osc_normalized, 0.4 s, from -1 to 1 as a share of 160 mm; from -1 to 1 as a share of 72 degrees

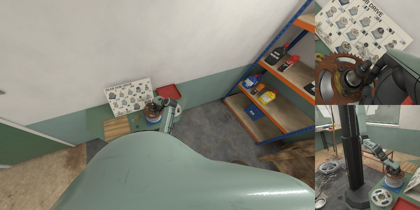R 598 -134 141, 8 3 -100, 92 37 8, 1, tips 23 42 129, 24 69 132, 8 54 76, -13 52 67. Base. Head -14 58. Camera 97 -16 993, 52 -13 -84, -24 -97 0

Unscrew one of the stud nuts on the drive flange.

[-0.001, 0.000, 0.022, -0.002, 0.001, -0.005, 0.93, -0.002, -0.056, 0.019, -0.006, 0.057, 0.021, 0.000, 0.002, 0.008, 0.000, -0.002, 0.010, 0.000, 0.000, 0.000, 0.000, 0.000]
